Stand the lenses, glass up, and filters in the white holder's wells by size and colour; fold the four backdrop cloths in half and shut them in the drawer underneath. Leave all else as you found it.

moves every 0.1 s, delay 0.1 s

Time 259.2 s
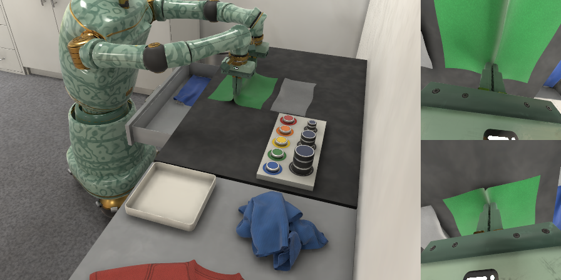C538 R526684566500600500407500537002e459636539 L542685607500600500407500537002e503643666

R499475500 L498475501
R498475501e500489505 L496475501500499500500
R498475501500499500500 L495475502500498500500
R497475501500498500500 L495475502500498500500
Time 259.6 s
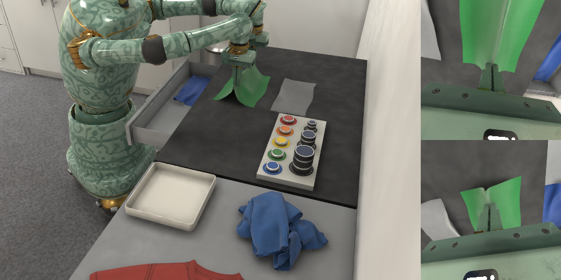C538 R525673566500600500407500536002e458630541 L541674607500600500406500535002e502636665

R495475502500498500500 L493476503500498500500
R493478502500498500500 L491478503500498500500
R491481503 L489481504
R488485505500499500500 L486485505501499500500
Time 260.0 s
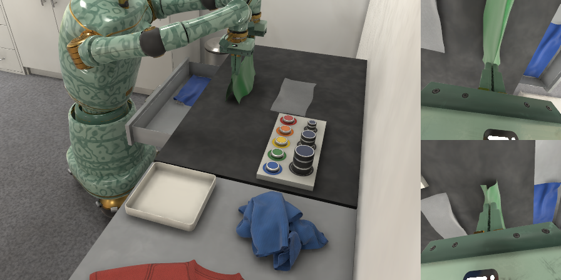C538 R523663567500600500406500533002e457624542 L538664608500600499405501532002e501630667

R483489506 L482489507
R480492507 L479493508
R479495507 L478496508
R480498507 L479498507
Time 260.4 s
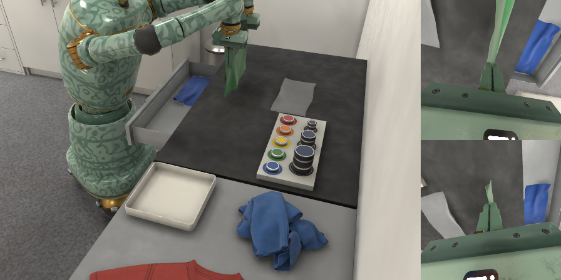C538 R517659569500600500405500532002e454622538 L531660611501600500405501532002e501627673

R483499506 L482499506
R486498505 L485499505
R489498504 L489499504
R492499503 L492499503
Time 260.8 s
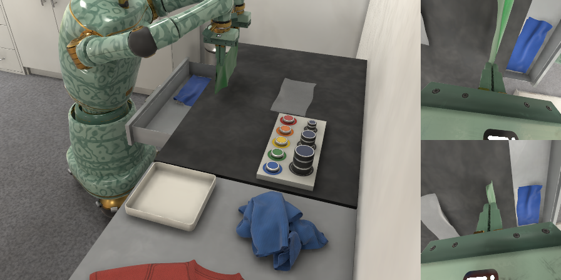C538 R510659572500600500405500532002e451622533 L524660613501600500405501532002e502625679

R495499502 L495499502
hold
hold
hold
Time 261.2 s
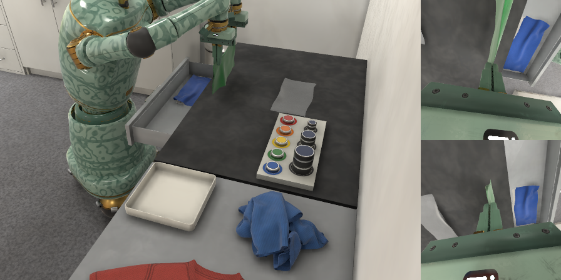C538 R507659572500600500405500532002e450622532 L522660614500600500405500532002e502625680

hold
hold
B500499500
B497494500
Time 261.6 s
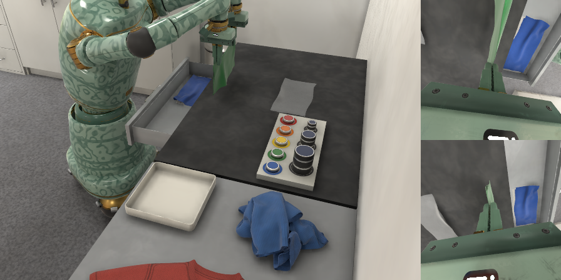C538 R507659572500600500405500532002e450622532 L522660614500600500405500532002e502625680

B492484500
B487474500
B482465501
B479458500
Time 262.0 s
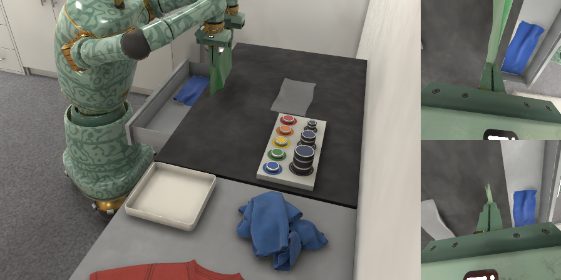C538 R502659567500600500405500532002e445622527 L517660609500600500405500532002e497625675

B477454500
B476453500
B476453500
B478457500
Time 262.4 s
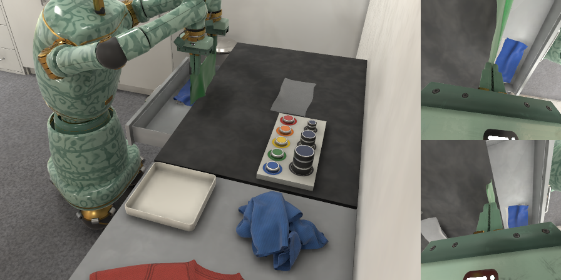C538 R485659550500600500405500532002e425622507 L499660591500600500405500532002e477625656

B482464499
B486473499
B491483500
hold
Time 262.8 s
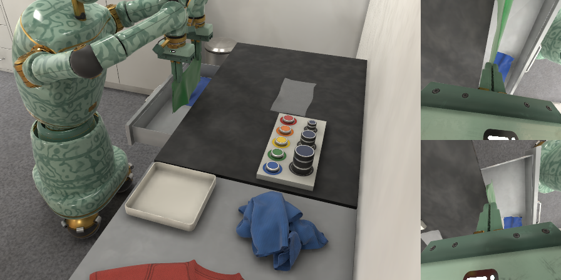C538 R473659538500600500405500532002e415622498 L487660580500600500405500532002e467625646

hold
hold
hold
hold
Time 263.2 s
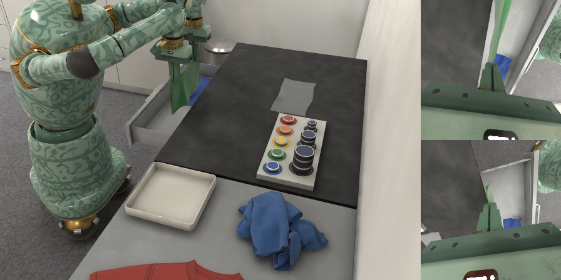C538 R473659538500600500405500532002e415622497 L487660579500600500405500532002e467625646

hold
hold
hold
hold
